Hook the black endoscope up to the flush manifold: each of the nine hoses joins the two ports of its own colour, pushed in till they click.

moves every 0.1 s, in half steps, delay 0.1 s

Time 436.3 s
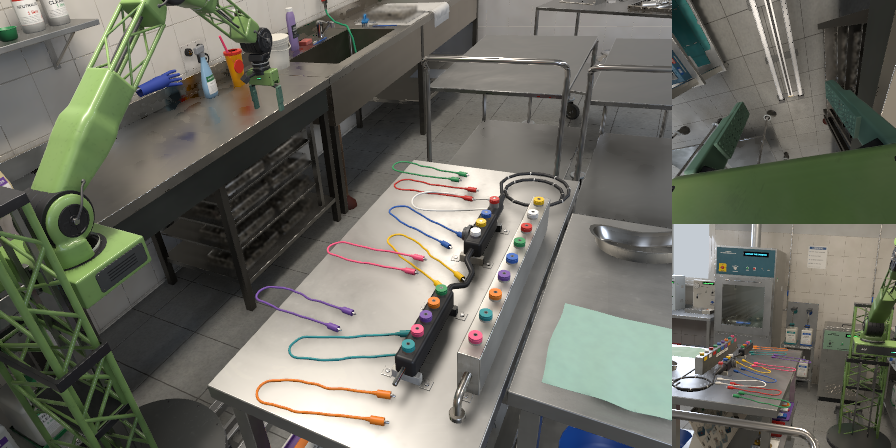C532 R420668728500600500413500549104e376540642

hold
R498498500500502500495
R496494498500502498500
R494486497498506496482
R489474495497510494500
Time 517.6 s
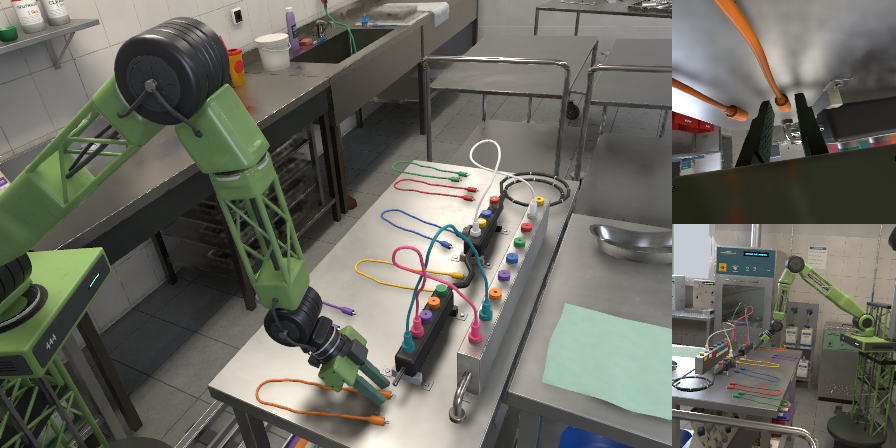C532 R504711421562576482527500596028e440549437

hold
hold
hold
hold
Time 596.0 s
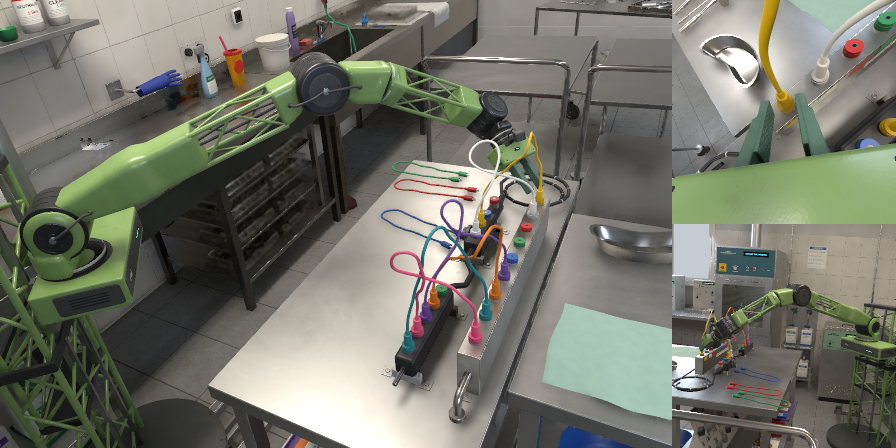C532 R610677542540562433415499447029e482596555

R477488545472460505500
R480500538467448508500
R482510536465438510500
R482516536465434514500
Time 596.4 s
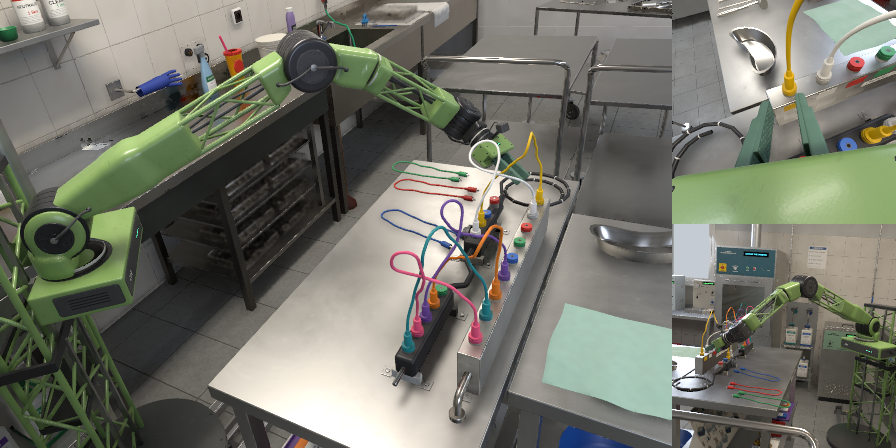C532 R606675550556552435432484428029e476584561

R482516538469432515500
R482516540474432517500
R480518538476434519500
R480516538476434519500
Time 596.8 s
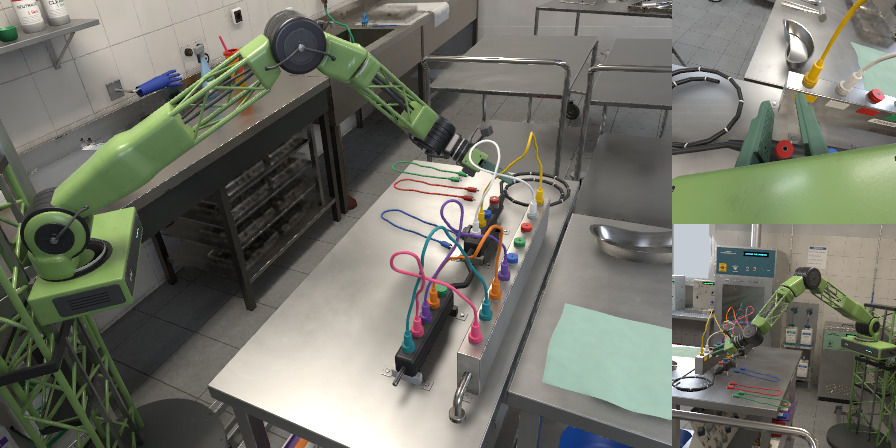C532 R601679560580547462483457411029e471572559

R480520538476436519500
R480520538476438521500
R480520536476438521500
R477518535476440519500
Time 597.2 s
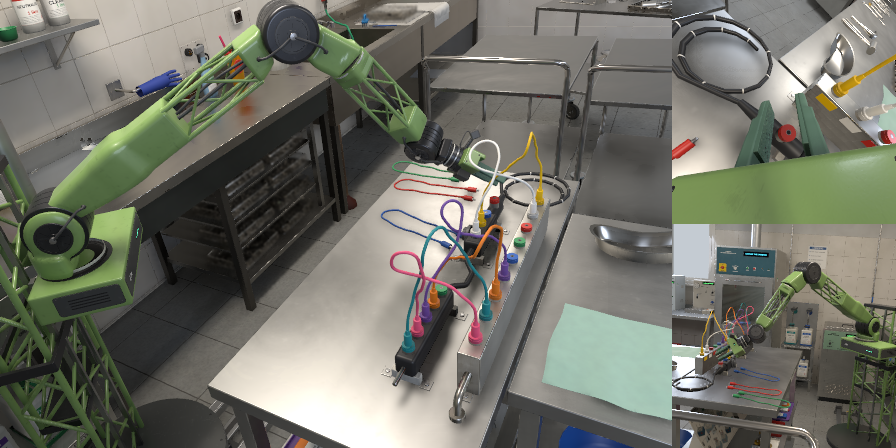C532 R596683569583555492530442424029e468564553

R477516535474444519500
R481516532474450517500
R485514528475458515500
R483514528477462514500
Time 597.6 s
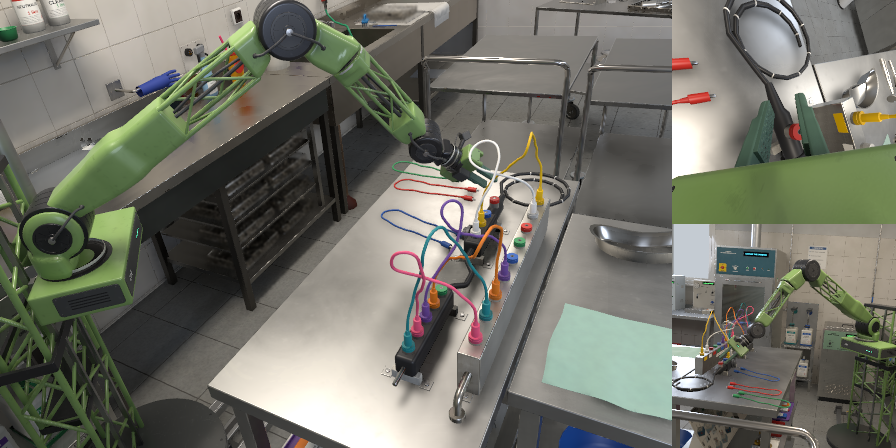C532 R591687576575566511563436455029e468561549

R481514530473460515500
R479516530469460515500
R479518528467464515500
R481514526469468513500
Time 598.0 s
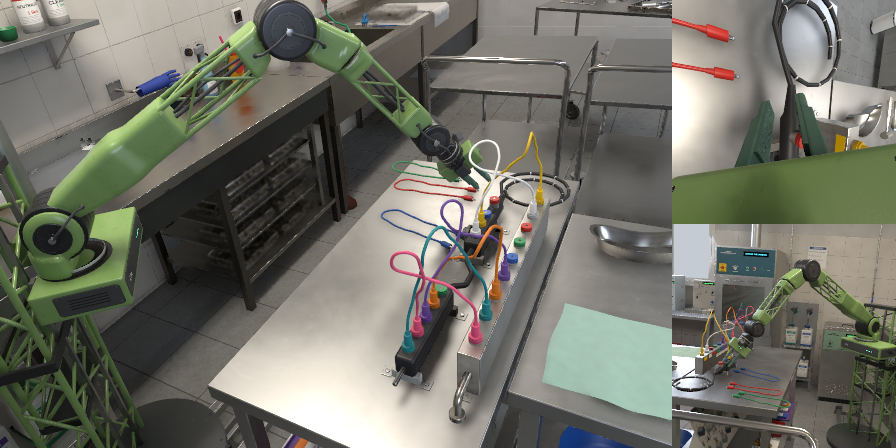C532 R587691582562577516578439490029e468561550

R482512522469472511500
R480514524467470510500
R479518528459466510500
R475520531451462509500
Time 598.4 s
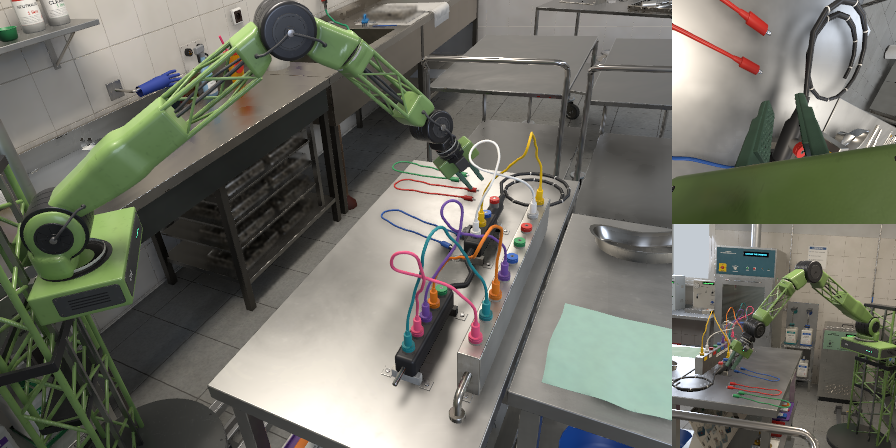C532 R582694587552585510582447523029e467563555

R475518533445462508500
R475516531442462506500
R477516531440464504500
R477516529442468502500
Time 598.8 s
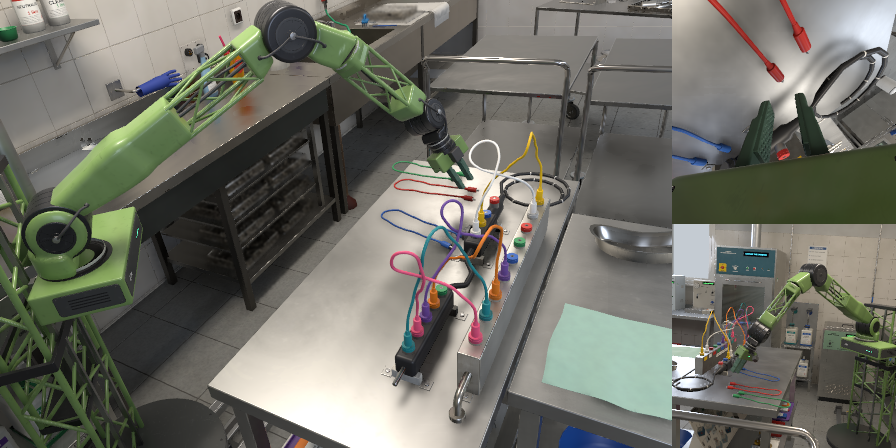C532 R577698593548587488571470563029e465567567

R481512526448474499500
R486508520458478498500
R491508513472486497500
R495504507484492498500
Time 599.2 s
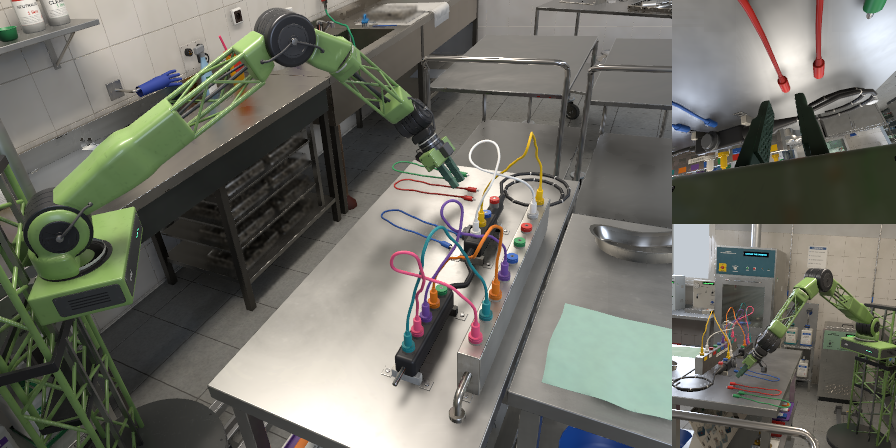C532 R574700598552579468557496582029e463573580

hold
R498500502498500500500
R500500500
hold
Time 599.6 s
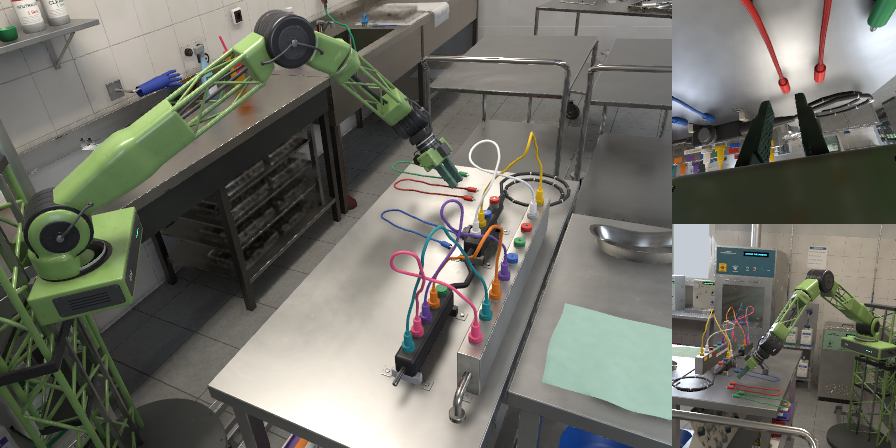C532 R573700599553577465556500583029e462575582

R504504498
R511516493498502498500
R519530488
R526540483498502498500
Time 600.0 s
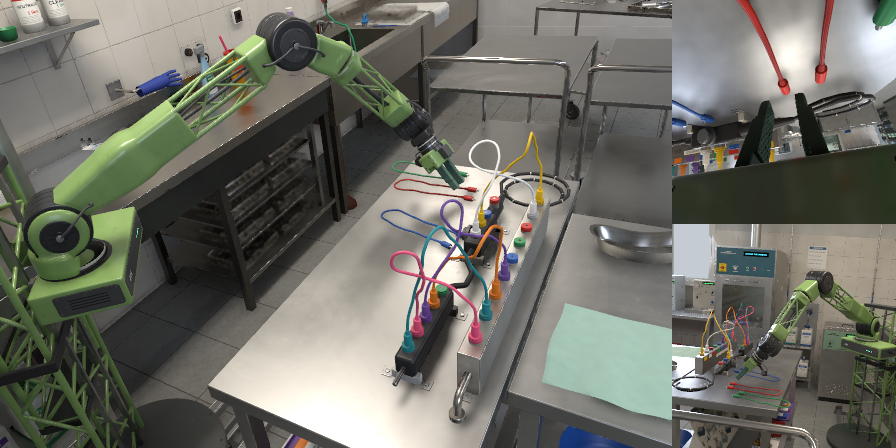C532 R575703598553576464556500583029e463576582

R528538481
R523532486
R515522490
R508508495
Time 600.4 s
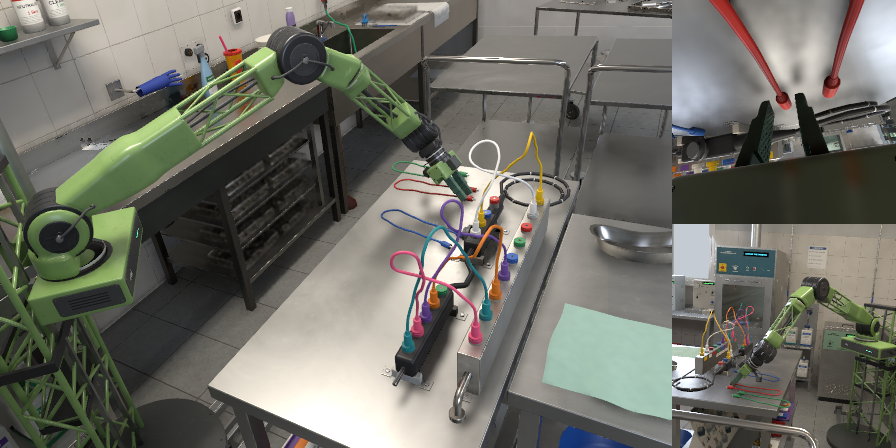C532 R580710595553576463557500582029e468585581

R502502498
R500500500500500500472
hold
hold
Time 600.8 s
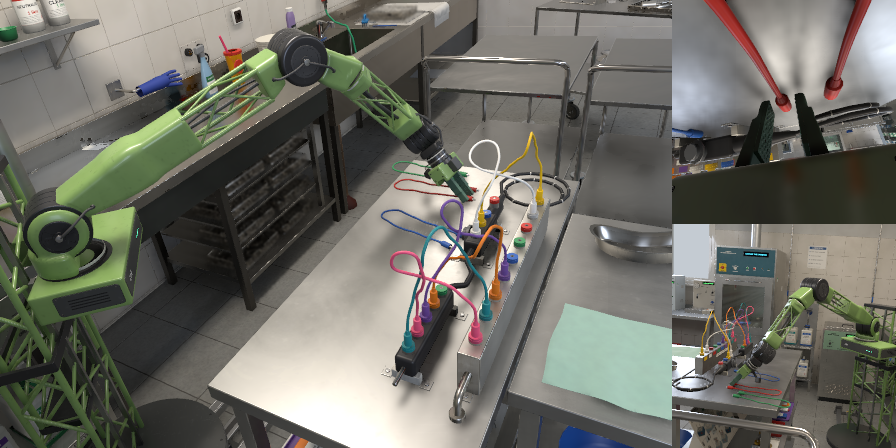C532 R580711594554576463557500582025e468586581

hold
hold
hold
hold
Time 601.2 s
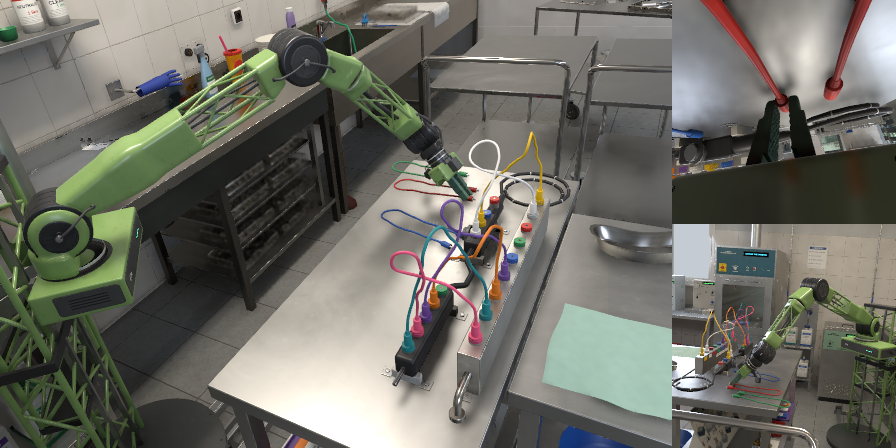C532 R580711594554576463557500582014e468586581

hold
R498492500
R496480500
R492458501496496502500
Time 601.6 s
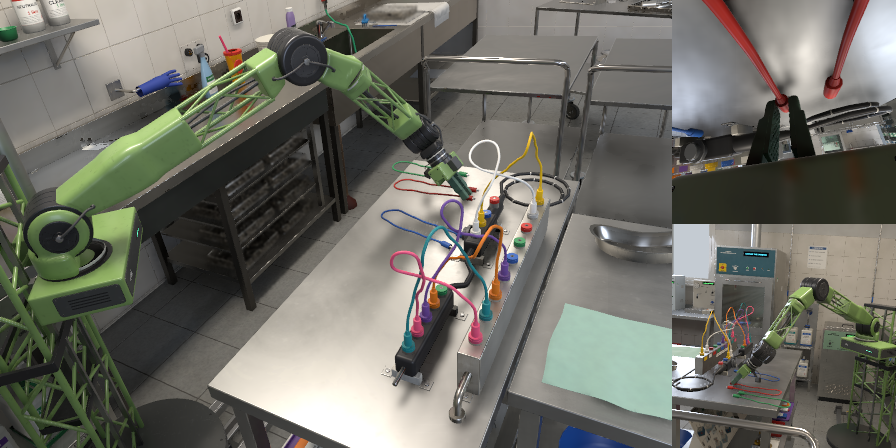C532 R580710594554576463557500582014e468586581

R486438501491490507500
R474416501481480512500
R464404502470470519500
R458396500462462524500
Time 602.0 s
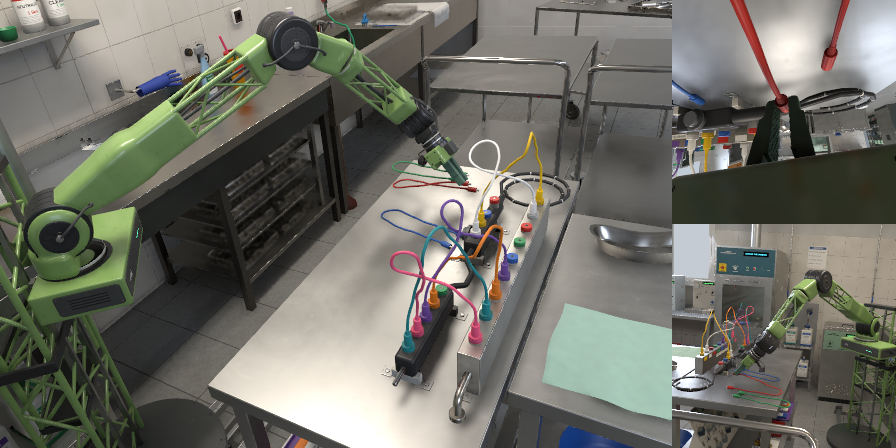C532 R576695595553575461546513588014e464575580

R456394501459458528500
R454392499457456531500
R454392499457456531500
R452392499457458531500
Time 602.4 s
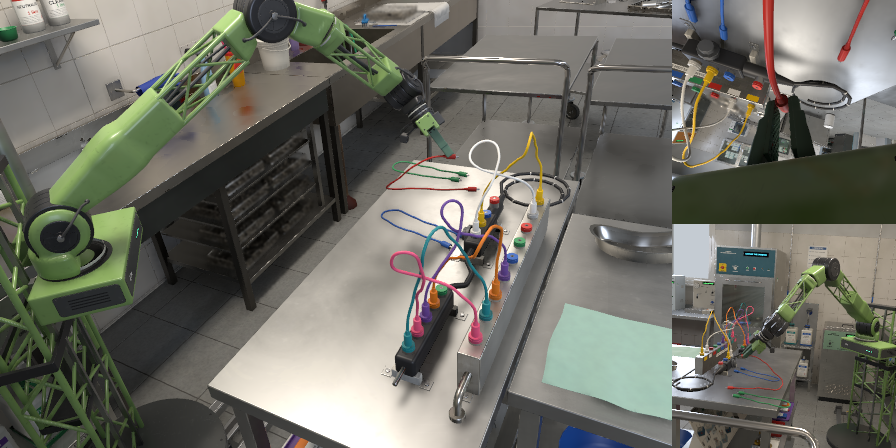C532 R566672595551573455511547588014e454558580

R454394501459458530500
R463408494459460532500
R476428484459462534500
R497460472460464538500
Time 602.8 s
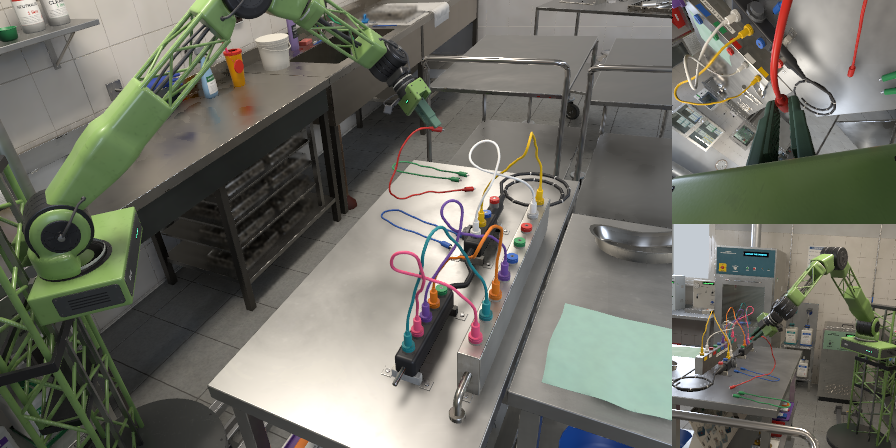C532 R557651594549570449472569567014e443543579

R516488458460468540500
R535516446462470542500
R544530441464470544500
R546536439464472544500
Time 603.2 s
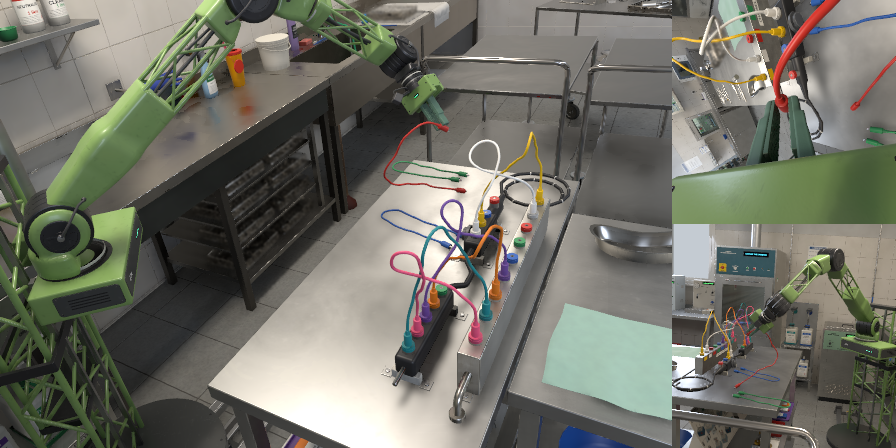C532 R560648586543569441441571540014e446545577

R546536439467472546500
R549542445471472547500
R549548447473472547500
R549562453475470549500
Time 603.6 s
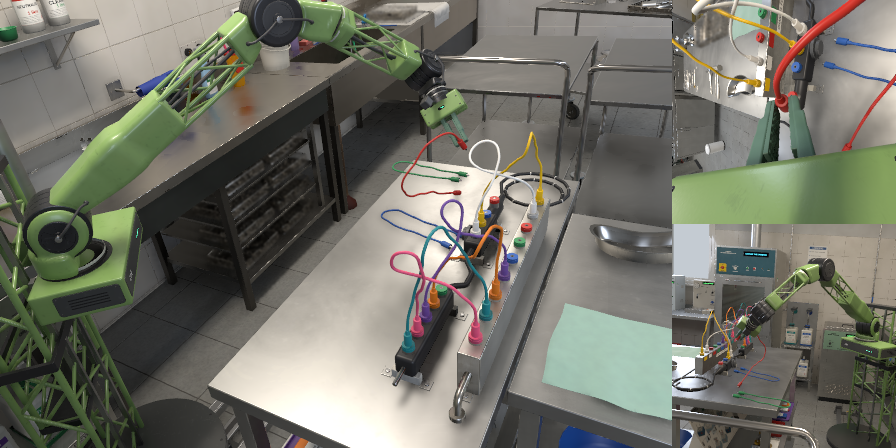C532 R572658571531566432412547506014e458559573

R552570458475470549500
R553574464479472546500
R549574471484476540500
R541562474489482529500
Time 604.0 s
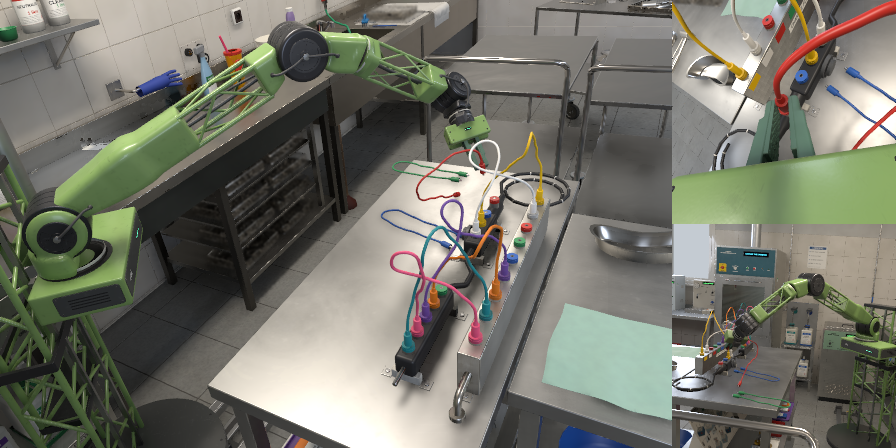C532 R583673563522564427403512481013e470580571

R530548481494488517500
R519530490497494508500
R510516495
R504506498
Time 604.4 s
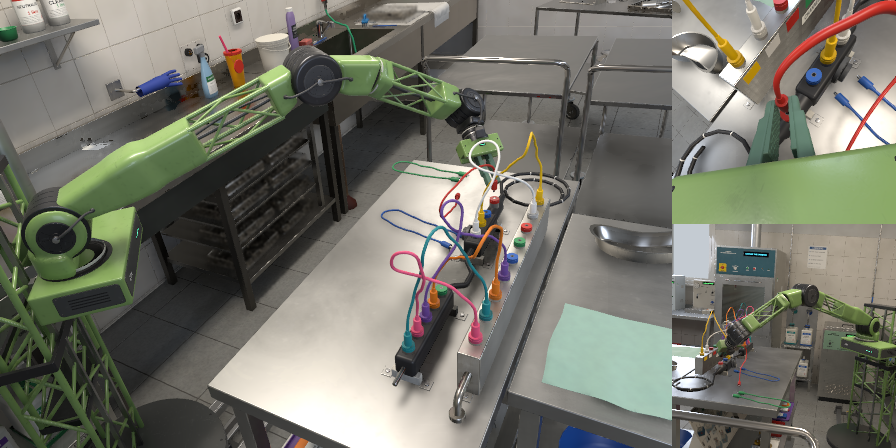C532 R589682559520564426403500474013e477595569

hold
hold
hold
hold
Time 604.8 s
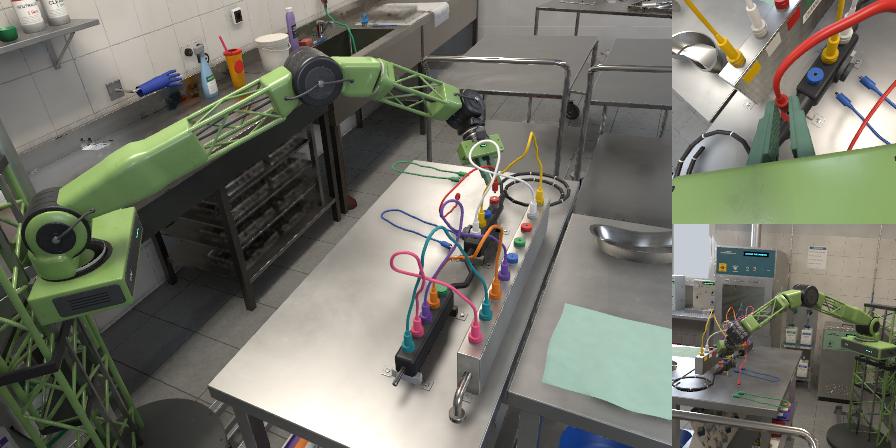C532 R589683559520564426403500474013e477596569

hold
R500506502
R500514502502500498500
R500516502
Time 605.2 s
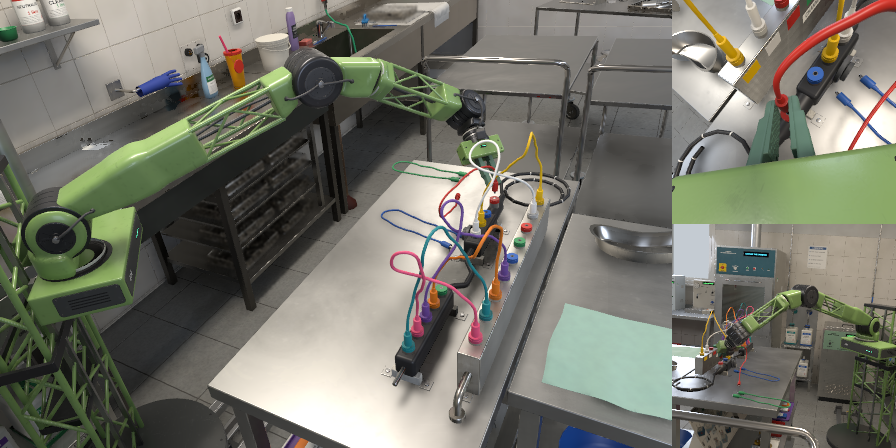C532 R589684559520564426403500474013e477596569

R500514500
R500518500
R500524500
R500524500
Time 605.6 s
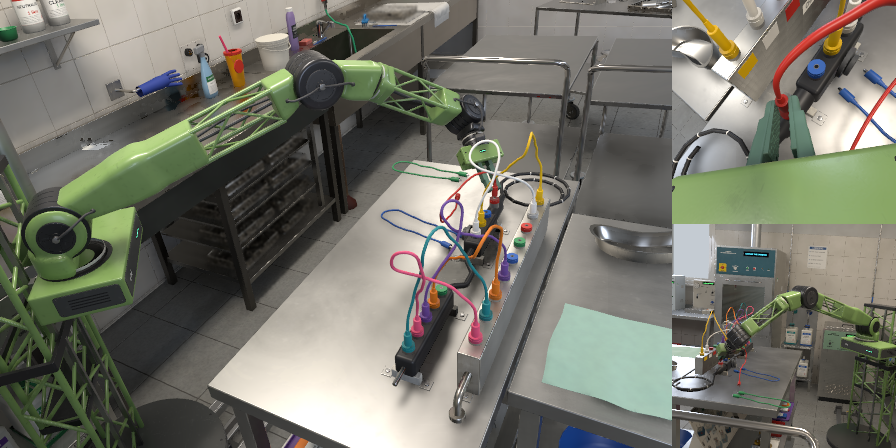C532 R589687559520564426403501474013e478598569

R500528500
R500538500
R500542500
R500540500
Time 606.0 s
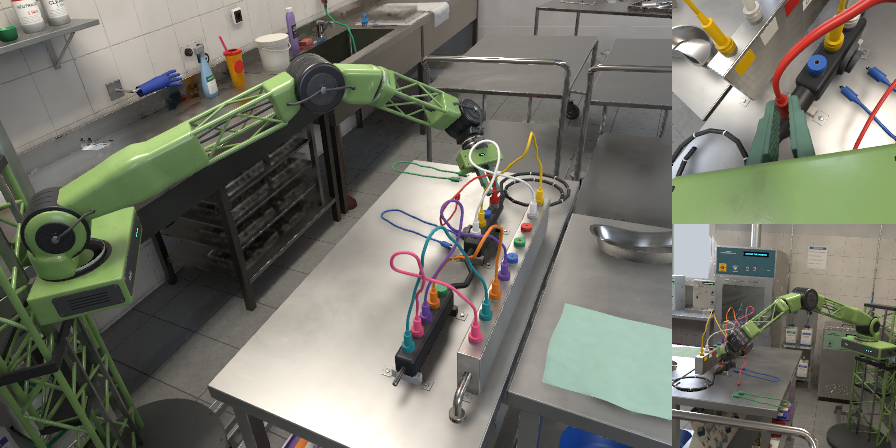C532 R589689559521563425403501474013e478600570

hold
hold
R500520498
R498504498
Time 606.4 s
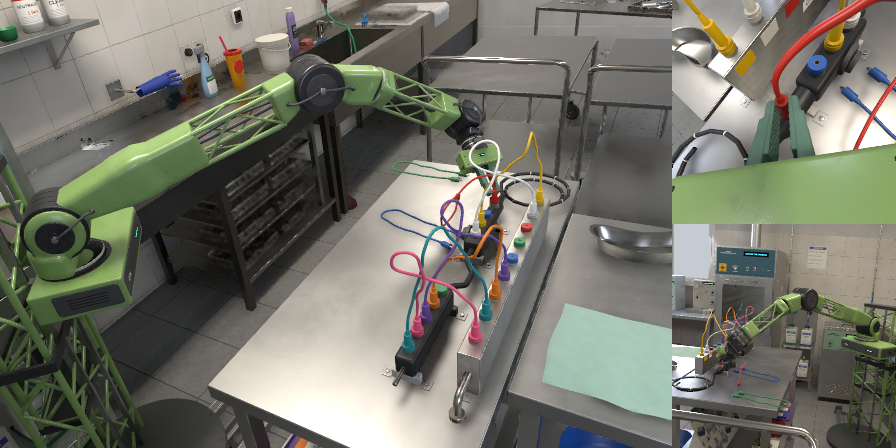C532 R589689559521562425403502474013e478601570

R498500498
hold
hold
R498498500
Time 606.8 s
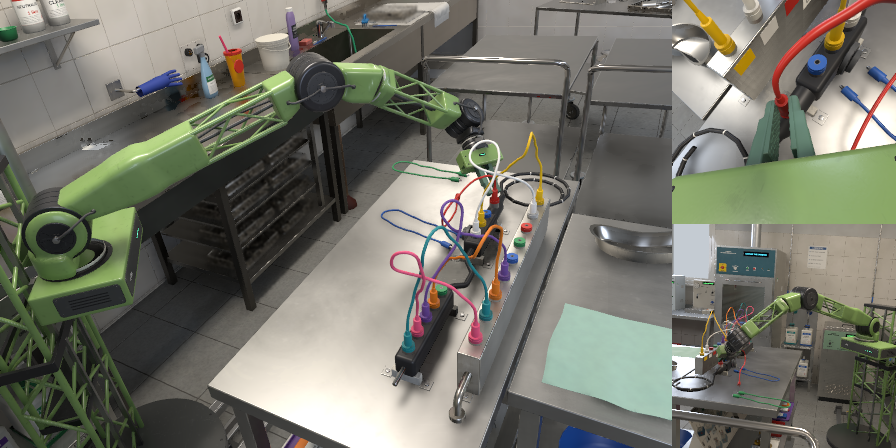C532 R589689559521564426404501474013e478599570

hold
hold
R498498498500502502515
hold
hold
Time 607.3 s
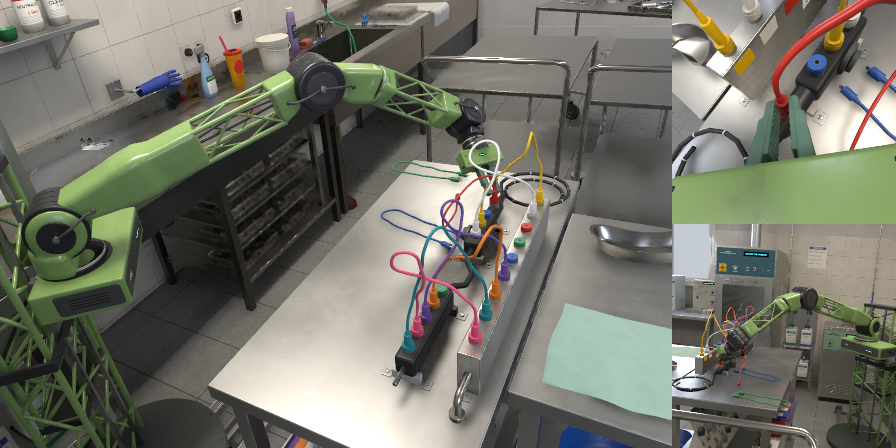C532 R589689559520564426403501474018e478599569

R500500500
R500498504
R497492510
R490482523502498502500
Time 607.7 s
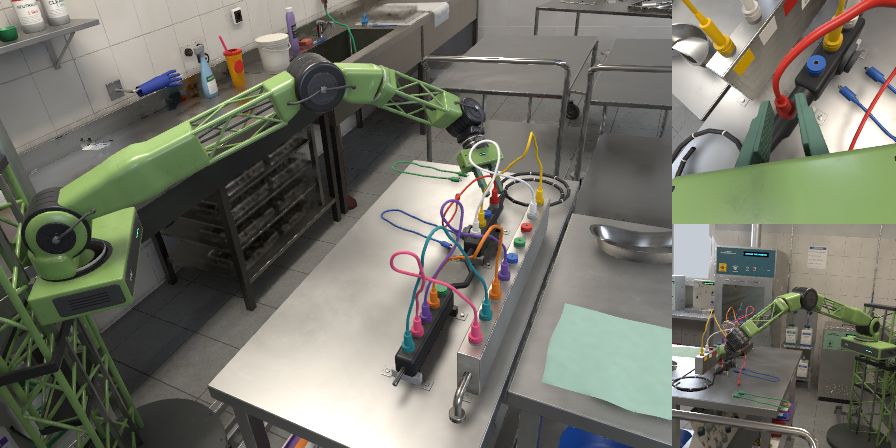C532 R589689559520564426403500474029e478600569

R482474536508498503500
R467472552519496506500
R448476564533492511500
R431480570550492513500
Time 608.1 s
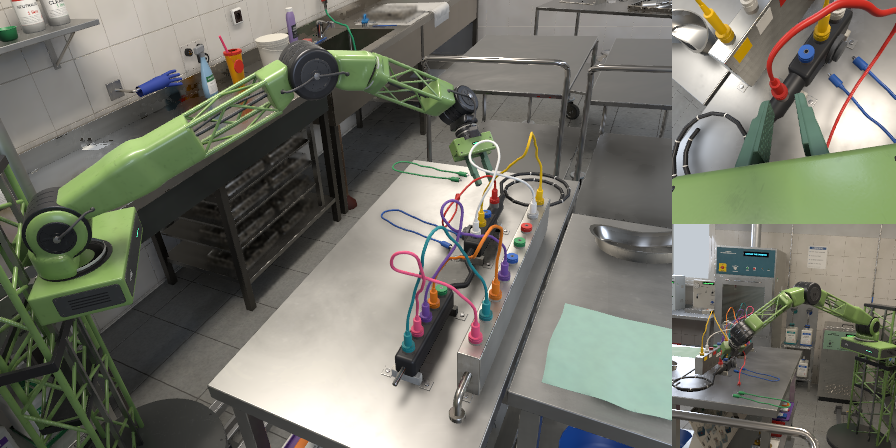C532 R585684567520570431404500473029e475592572

R419488569560494512500
R413494569565496509500
R409494574567500505500
R415492569566506501500
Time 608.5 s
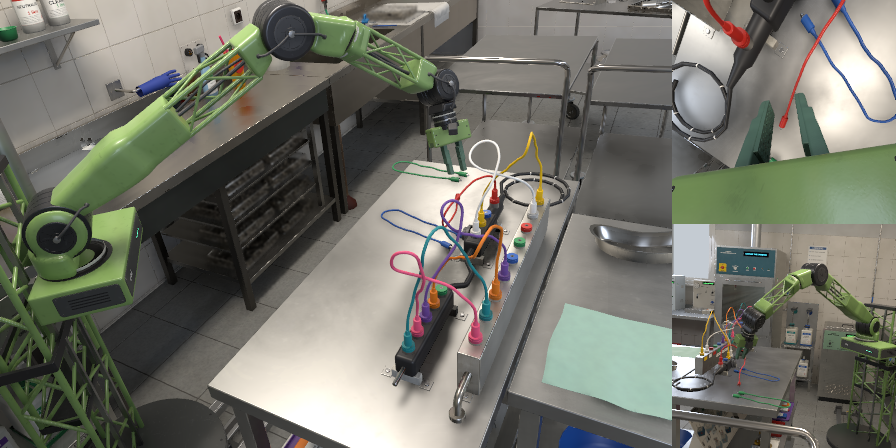C532 R566682584516594470405506468029e465566567

R430500560560514500500
R453512547555522502500
R487528530549528507500
R521542508545534509500
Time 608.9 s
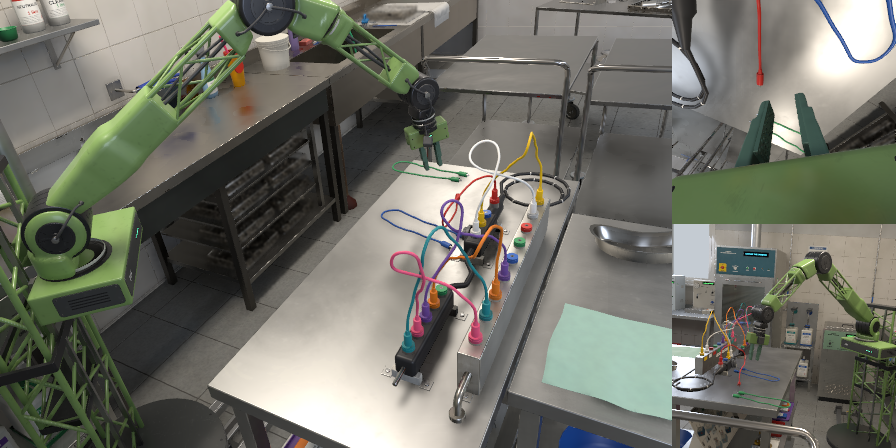C532 R553682596516598509403517485029e457550560

R546556493546536513500
R559560486546536515500
R561558484542532514500
R553548486533526511500
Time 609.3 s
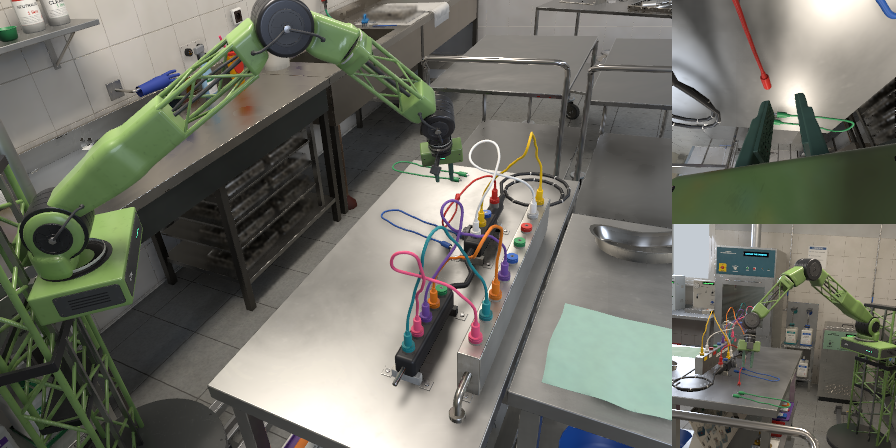C532 R562694595513592537401507515029e466560551

R537532490525518505500
R521520494516510502500
R510508497
R504502500502502500500
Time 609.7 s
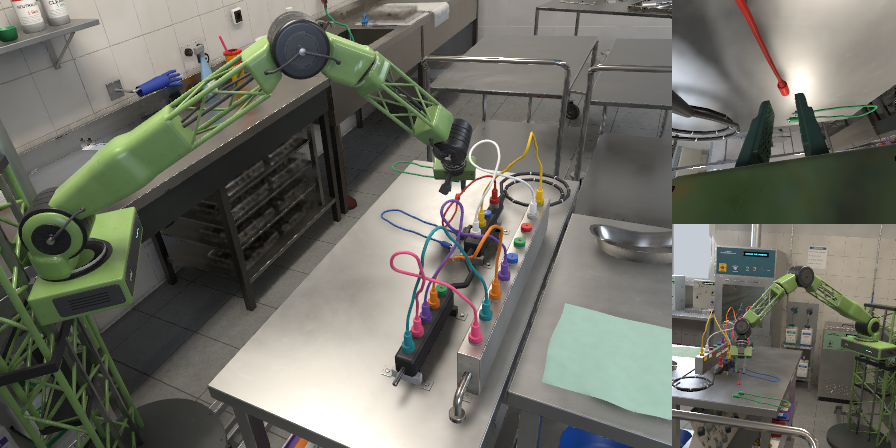C532 R569700593514586549404500527029e474570544

R500502500
hold
hold
R500502502
R503514510504498500500
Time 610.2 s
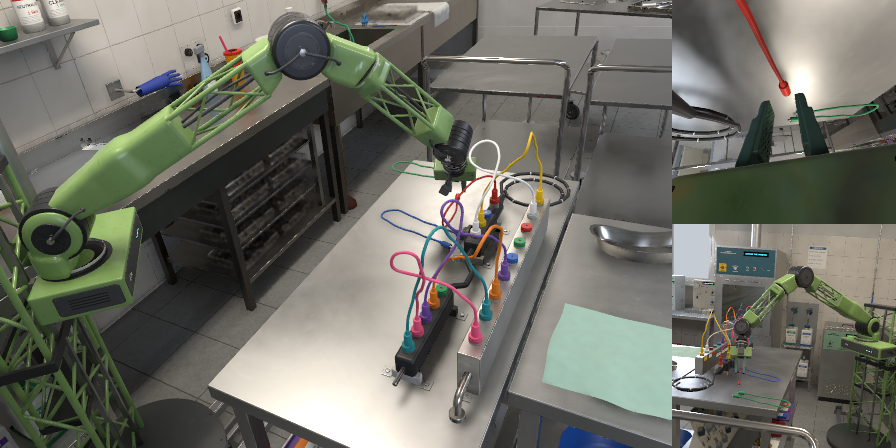C532 R569700593514586549404500528029e474571543

R504528518508498499500
R507542525508498497500
R507544531506498497500
R507538527
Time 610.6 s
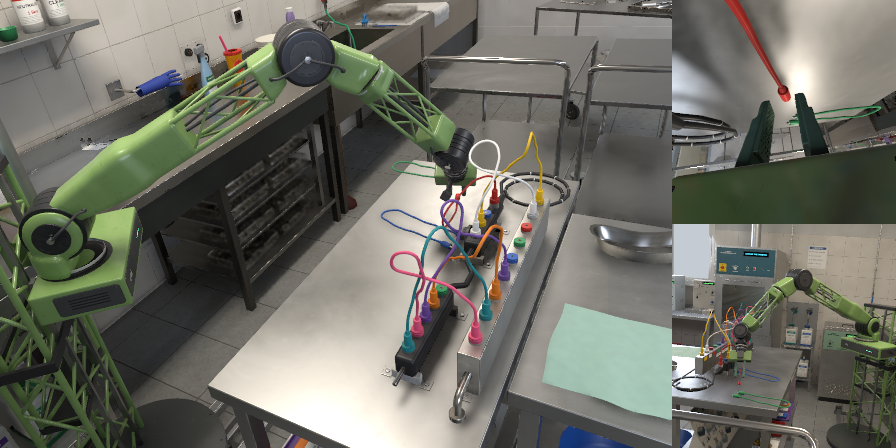C532 R570705596514584553404500527029e476576544

R506528517502500500500
R503512508
hold
hold
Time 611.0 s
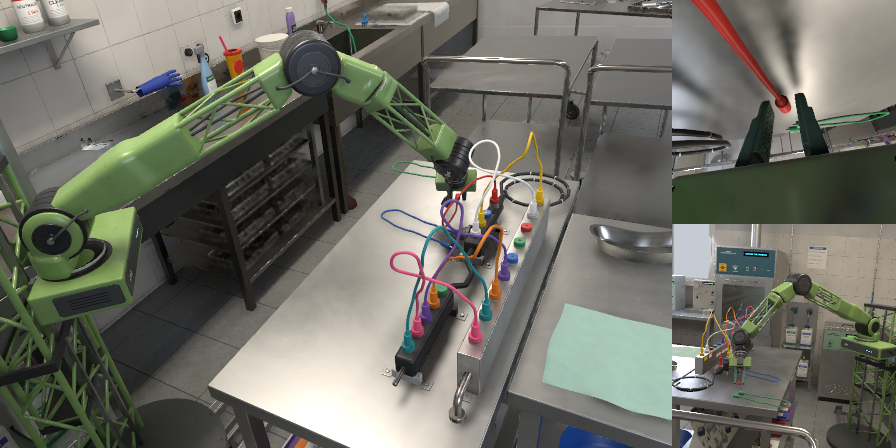C532 R571711601514583554403500526029e478582547

R500498500500500500472
hold
R500500500
hold
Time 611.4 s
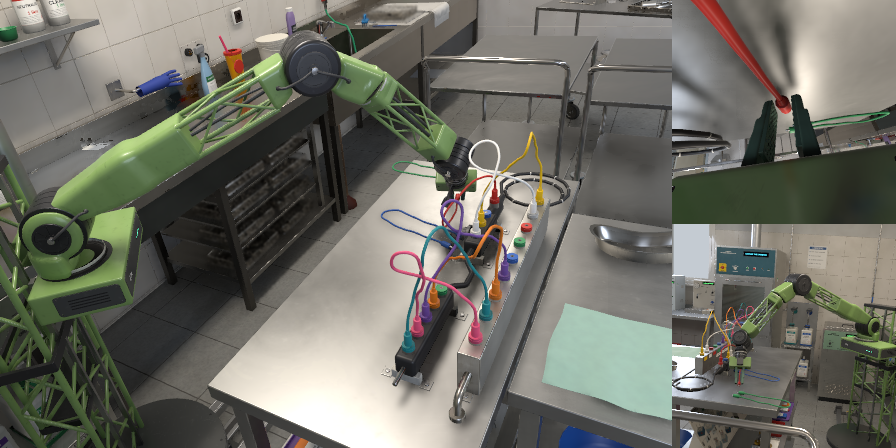C532 R572711601514583554403500526015e478582547

hold
hold
hold
hold
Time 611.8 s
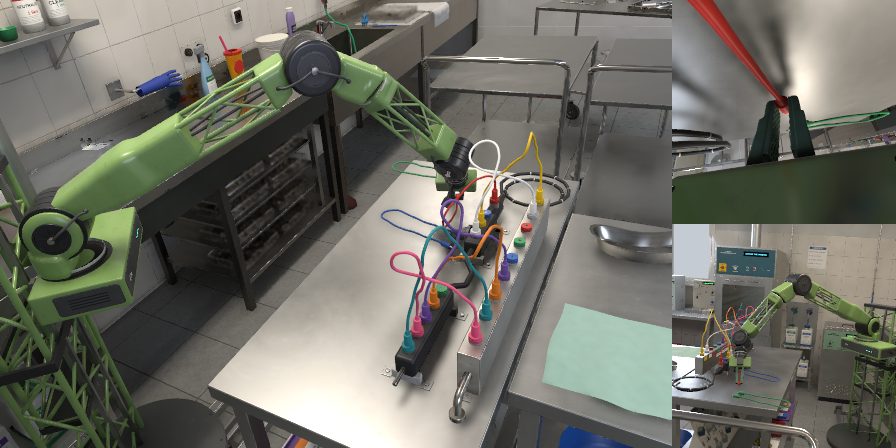C532 R571711601514583554403500526013e478582547

R500492498
R500482496
R495468486496496496500
R491458473489492493500
